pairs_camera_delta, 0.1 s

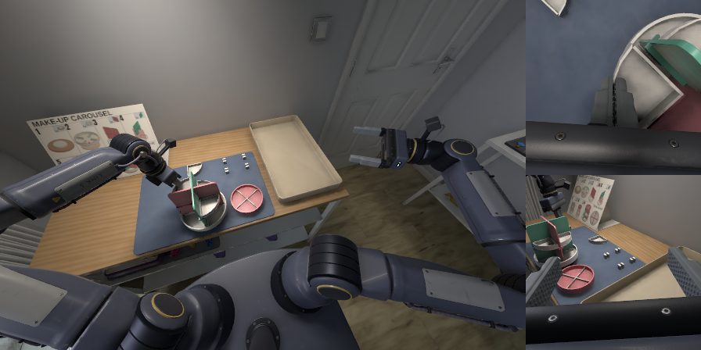R 278 -94 522, -93 -20 31, 34 -79 50, 110. L -318 30 656, 11 44 89, 82 46 -33, 1. Base. Camera 689, 0 -59 -81

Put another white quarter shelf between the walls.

R: position x=+0 y=+0 z=+0 rotation rx=+0.1 ry=+0.1 rz=+0.0 | L: position x=+13 y=+4 z=-13 rotation rx=-0.3 ry=+0.0 rz=-0.2 grip=-1 | base forward=+0 left=+0 turn_left=+0.0
